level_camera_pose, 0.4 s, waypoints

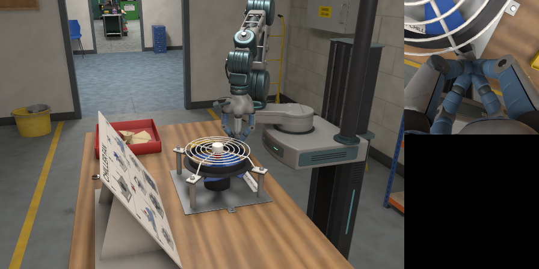R 120 479 1134, 0 100 0, 12 0 99, 5, tips 0 -12 157, 13 0 158, 0 12 158, -12 0 158. Base. Camera 597, 0 38 92, 100 1 0
R530620533500600500512500599005t500500500i500500500m500500500r500500500 B500500500

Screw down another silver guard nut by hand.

R530616533500600500491500600001t500501499i499500499m500497499r502500499
